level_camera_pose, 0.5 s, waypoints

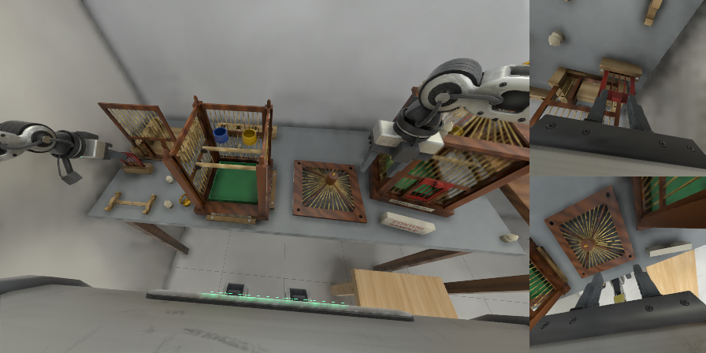R 283 350 270, 0 100 0, 96 0 -27, 54. L -489 435 389, 4 86 51, -100 0 8, 34. Base. Head 4 55. Camera 552, 0 82 58, 100 0 0
R571587317500600500596500473054 L378609347504586551400500508034 B500500500 E500500

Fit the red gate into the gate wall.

R571588317 L378612349
